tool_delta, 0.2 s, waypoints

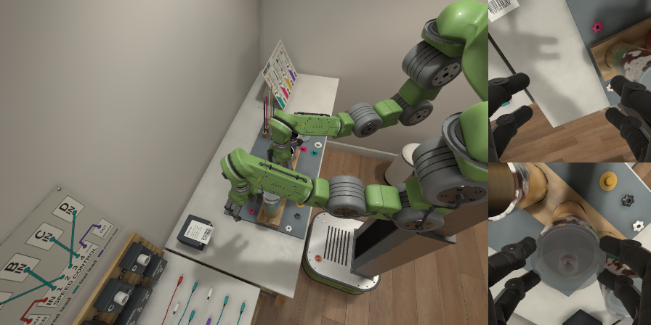R 82 773 525, 0 100 0, 36 0 -93, 58, tips 19 -38 146, 18 36 146, -18 36 146, -18 -38 146. L -57 730 337, 0 100 0, 74 0 68, 76, tips 18 46 146, 18 -46 147, -18 -46 146, -18 46 147. Base. Camera 1022, -7 81 58, 100 8 0

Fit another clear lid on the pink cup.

R501500514500500500485t499517497i500474493m500474493r500528493 L501500501500500500501t500501500i500500500m500500500r500501500 B500500500
